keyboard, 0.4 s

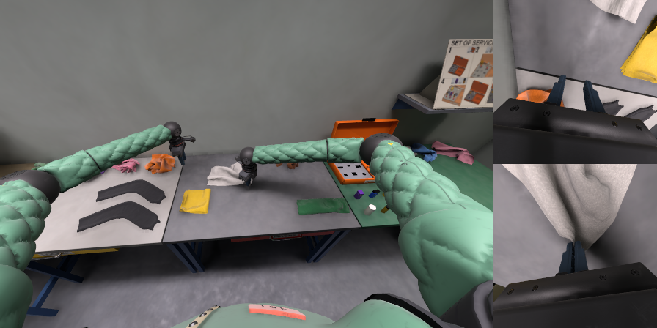R 11 734 590, 0 100 0, 57 0 82, 3. L -372 668 710, 1 100 0, 8 0 -100, 34. Base. Head -5 44. Camera 1581, 0 70 71, 100 0 0

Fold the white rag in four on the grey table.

R> d23 s4 q3 x3
